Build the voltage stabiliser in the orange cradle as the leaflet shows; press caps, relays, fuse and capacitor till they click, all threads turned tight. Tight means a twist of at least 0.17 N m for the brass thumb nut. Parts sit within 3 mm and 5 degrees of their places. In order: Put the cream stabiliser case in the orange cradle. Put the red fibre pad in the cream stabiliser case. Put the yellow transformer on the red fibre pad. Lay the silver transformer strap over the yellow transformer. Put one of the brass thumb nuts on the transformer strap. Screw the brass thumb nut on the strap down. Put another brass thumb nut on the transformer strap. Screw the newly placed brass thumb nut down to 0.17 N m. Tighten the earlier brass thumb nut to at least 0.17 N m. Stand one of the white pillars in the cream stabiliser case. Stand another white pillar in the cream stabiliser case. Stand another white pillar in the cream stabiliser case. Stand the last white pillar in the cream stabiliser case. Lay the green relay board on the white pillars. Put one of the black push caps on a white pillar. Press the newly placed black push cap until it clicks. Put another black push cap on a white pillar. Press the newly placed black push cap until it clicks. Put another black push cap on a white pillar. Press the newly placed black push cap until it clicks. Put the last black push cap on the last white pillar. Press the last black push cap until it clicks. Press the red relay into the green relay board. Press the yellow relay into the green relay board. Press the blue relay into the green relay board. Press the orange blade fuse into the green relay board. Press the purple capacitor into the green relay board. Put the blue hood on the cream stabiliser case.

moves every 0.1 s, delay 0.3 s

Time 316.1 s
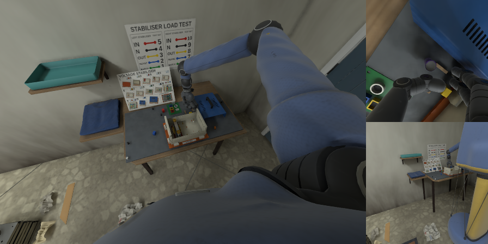C553 R511693431509599493579488439023t500522640i515568678m485567678e580548388 E483553

Rt500500501i500501500
Ri500505501m500496501
Rt500500502m500488500
Rt500500502i500505500
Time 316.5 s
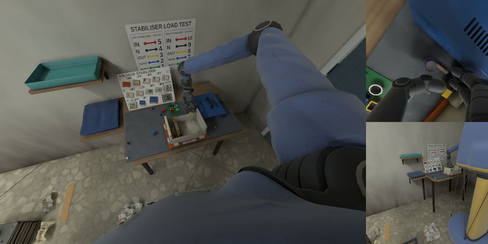C553 R511694430509599493579488439023t500522639i515568677m485567678e580548388 E483553

Rt500500501i500506500m500492500
Rt500500498
Ri500504500
Rt500500498
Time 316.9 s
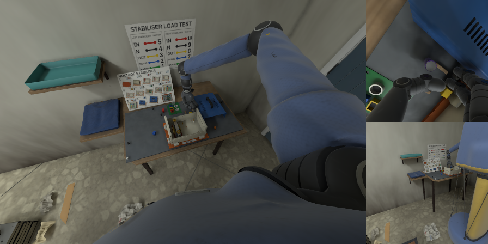C553 R511694430509599493579488439021t500522642i515574678m485556678e580548388 E483553

hold
hold
hold
Rt500500501
